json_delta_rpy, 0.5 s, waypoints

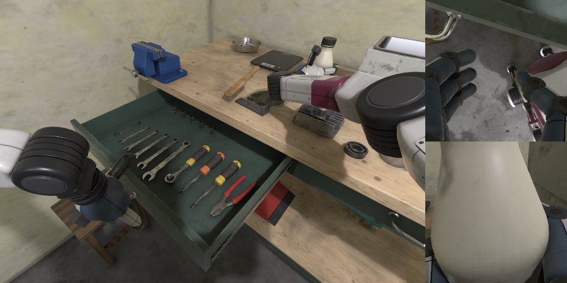R 874 -423 989, 54 -84 -5, -84 -54 0, 12, tips 0 -20 142, 23 10 143, 0 10 143, -23 10 143. L 455 172 846, 17 -11 -98, -55 -84 0, 46, tips 0 33 144, 23 -31 147, 0 -31 146, -23 -31 146. Camera 217 -5 1282, 74 -4 -67, -6 -100 0

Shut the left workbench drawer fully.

{"right": {"position": {"x": -0.2, "y": 0.1, "z": -5.1}, "rotation": {"roll": 0.3, "pitch": 0.0, "yaw": 0.1}, "grip": 0.00, "thumb": {"thumb_x": 0.0, "thumb_y": 18.8, "thumb_z": -7.8}, "index": {"index_x": 0.0, "index_y": -5.5, "index_z": -1.3}, "middle": {"middle_x": 0.0, "middle_y": -5.0, "middle_z": -1.0}, "ring": {"ring_x": 0.0, "ring_y": -6.4, "ring_z": -2.3}}, "left": {"position": {"x": -0.7, "y": -1.1, "z": -18.1}, "rotation": {"roll": -0.2, "pitch": -0.5, "yaw": 2.7}, "thumb": {"thumb_x": 0.0, "thumb_y": 0.5, "thumb_z": -0.1}, "index": {"index_x": 0.0, "index_y": 0.0, "index_z": 0.1}, "middle": {"middle_x": 0.0, "middle_y": 0.3, "middle_z": -0.1}, "ring": {"ring_x": 0.0, "ring_y": -0.5, "ring_z": 0.2}}}
